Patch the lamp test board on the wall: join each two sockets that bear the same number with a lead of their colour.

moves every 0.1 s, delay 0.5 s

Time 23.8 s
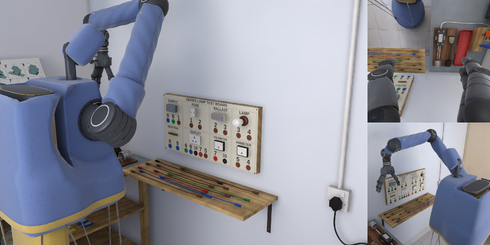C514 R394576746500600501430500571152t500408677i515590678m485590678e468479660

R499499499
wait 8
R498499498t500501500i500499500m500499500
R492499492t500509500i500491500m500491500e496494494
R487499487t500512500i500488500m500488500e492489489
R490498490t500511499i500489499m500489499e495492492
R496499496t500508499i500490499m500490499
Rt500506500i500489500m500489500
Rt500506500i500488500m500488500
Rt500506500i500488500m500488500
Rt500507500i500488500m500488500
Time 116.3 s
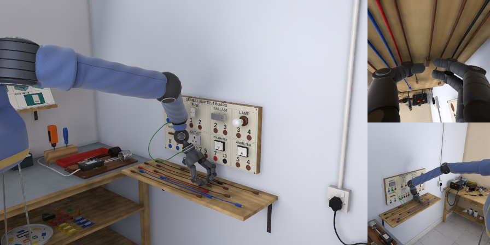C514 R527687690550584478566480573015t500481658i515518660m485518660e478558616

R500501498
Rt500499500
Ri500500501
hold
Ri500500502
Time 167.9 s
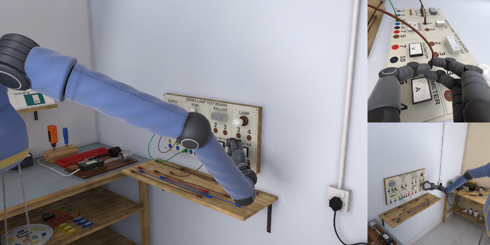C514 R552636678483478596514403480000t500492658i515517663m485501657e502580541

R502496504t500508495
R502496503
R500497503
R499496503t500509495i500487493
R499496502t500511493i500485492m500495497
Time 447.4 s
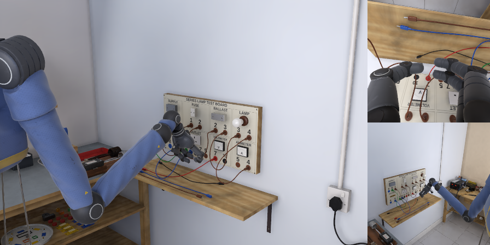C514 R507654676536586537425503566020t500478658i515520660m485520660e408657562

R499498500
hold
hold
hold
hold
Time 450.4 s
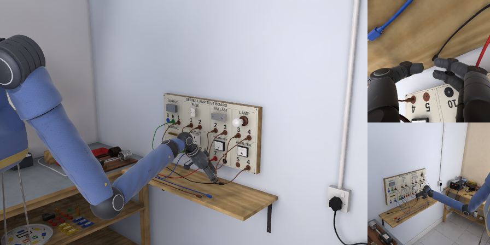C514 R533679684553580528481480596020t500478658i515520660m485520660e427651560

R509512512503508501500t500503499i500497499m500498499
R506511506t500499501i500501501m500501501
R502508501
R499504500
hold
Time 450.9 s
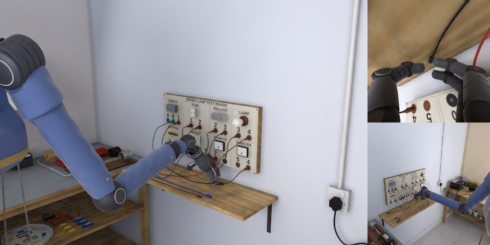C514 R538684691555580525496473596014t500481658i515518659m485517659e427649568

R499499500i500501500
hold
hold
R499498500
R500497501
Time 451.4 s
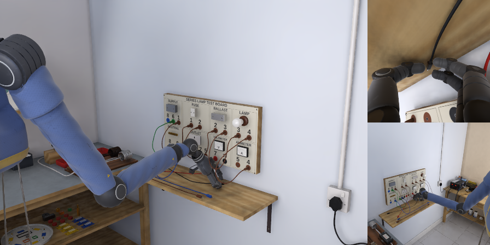C514 R540690693556580524500471596015t500481659i515518660m485518660e427647574

R500497502
R500498501
R499500500
R499501499i500499500
Ri500499499
hold
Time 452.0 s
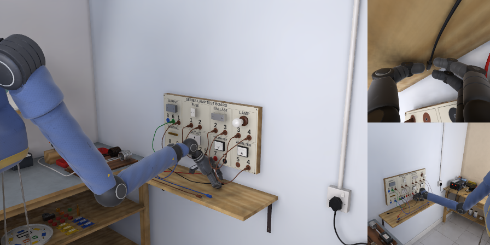C514 R540690694556580523500472596016t500480659i515519660m485518660e427646575

hold
Rt500505500i500495500m500495500
hold
Rm500495499
Rt500503500i500495500m500495499
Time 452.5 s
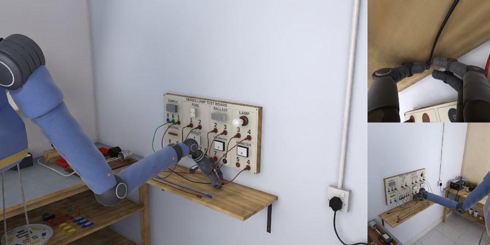C514 R541690694556580523500472596015t500481658i515518660m485518660e427646575

Rt500503500m500495500
Rt500503500i500495500m500495500
R498500499t500499500i500500501m500496500
Rm500495500
Rm500495500
Rt500501500i500499500m500501500
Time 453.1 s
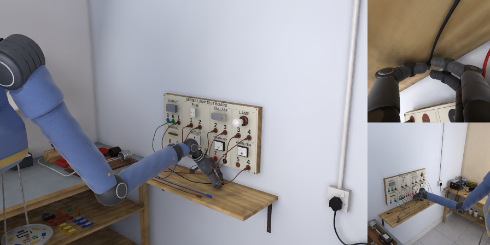C514 R541690694556580523500472596005t500486658i515513660m485512660e427646575

Rt500506497i500495498m500498498
Rt500511494i500491496m500495496
Rt500513492i500488494m500491494
Rm500493496
R498497498
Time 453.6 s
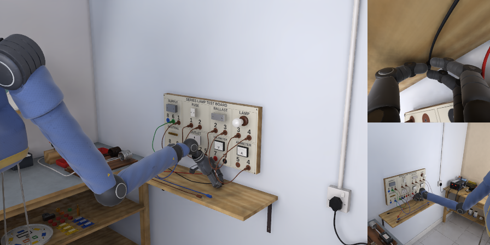C514 R541690694556580524501471596000t500486659i515512660m485505660e427646575

R496492497i500487494
R490484492t500511494i500487494m500496499
R483476483t500505498i500495498m500498500
R483477482t500505498i500498500m500496500
R491488491t500507496i500496498m500495498
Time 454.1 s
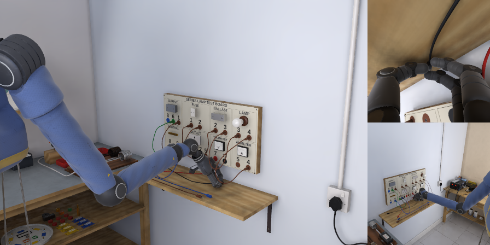C514 R541690694556580524501471596000t500488658i515513660m485501656e427646575

Rt500509495i500495497m500494497
Rm500493497
Rt500509494i500494497
Rt500505497i500498499m500499499
R498497498t500502498i500500501m500502500
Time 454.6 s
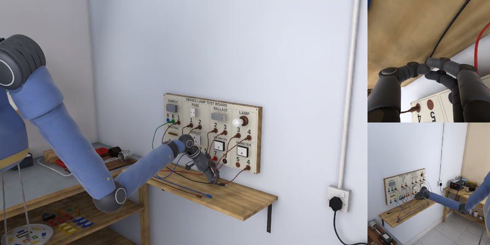C514 R535682688556580524500471596000t500492657i515504658m485502658e427649567

R499497498t500500499i500501501m500503501
Rt500498501i500502501m500504502
hold
Rt500499500i500501500m500502501
R499497499
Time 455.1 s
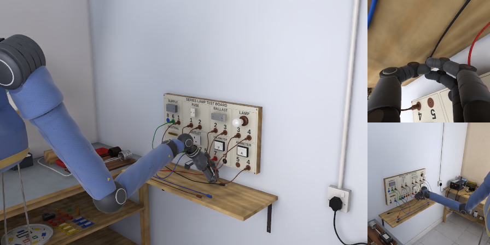C514 R535682688556580524501471596000t500493657i515504658m485502658e428649567

R499497498t500502498i500498499m500498499
R498494495498500499500t500499500i500502500m500502500
R497491492497500499500t500492501i500509501m500509501
R496490490497499499500t500487502i500514501m500514501
R496490490496499499500t500489501i500512501m500512501
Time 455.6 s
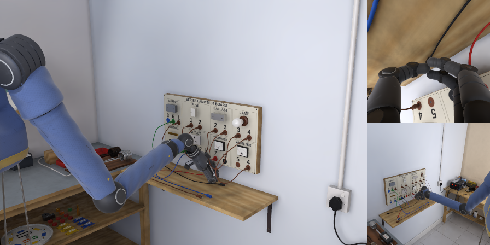C514 R535682688556580524501471596000t500491658i515506659m485506659e428649567

R496490490496500499500
R497490491496500499500e512495495
R497494494
hold
hold
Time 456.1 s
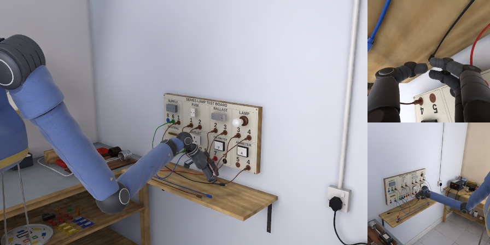C514 R534679685556580521500475597007t500484658i515513660m485514660e432648563

hold
hold
hold
R499499500
hold
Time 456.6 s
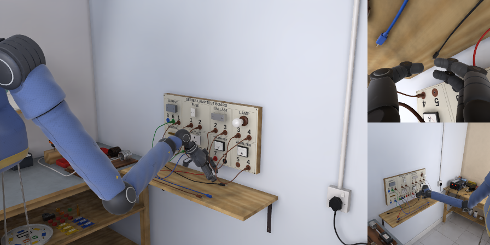C514 R533677681557580517499480598020t500478659i515520660m485521660e438646559

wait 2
R506506507501501500500
R514515515501503500500
R516518519501504500500
R516517517501504500500
R511515512
R506512506
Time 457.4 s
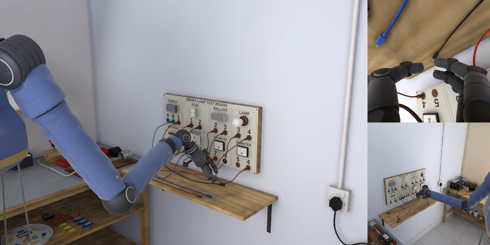C514 R533677681557580517499480598020t500478659i515520660m485521660e437646559

R501508501
R499504500
hold
hold
R499498499
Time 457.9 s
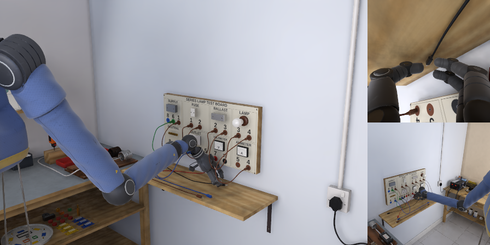C514 R541687690558580515505479598020t500478659i515520660m485521660e435643572

hold
hold
R500497500
R501497501
R501497500
R500497500
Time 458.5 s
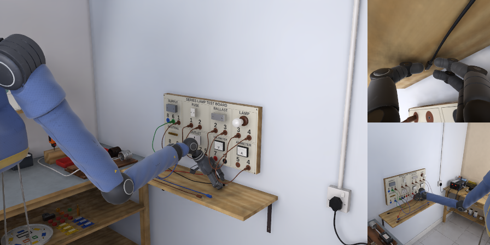C514 R542690691558580515505478598020t500478659i515520660m485521660e434644574

R500499500
R499501500
hold
hold
hold
Rt500506500i500495500m500495500
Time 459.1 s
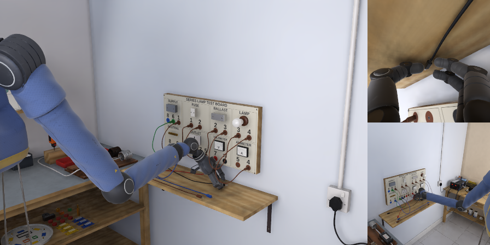C514 R543690691558580515505478598020t500478659i515520660m485521660e434643574

hold
Rt500506500m500495500
R499500498t500504500i500495500m500495500
Rt500503500i500495500m500495500
Rt500503500i500495500m500495500
Rt500504500m500495500
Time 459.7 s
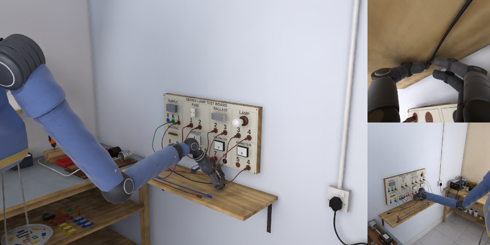C514 R543690691558580515505478597018t500479659i515520660m485520660e434643575

Rt500504500i500495501m500495500
Rt500504500m500495500
Rt500499499i500499500m500495500
Rt500503498i500497499m500498499
Rt500508495i500493497m500495497
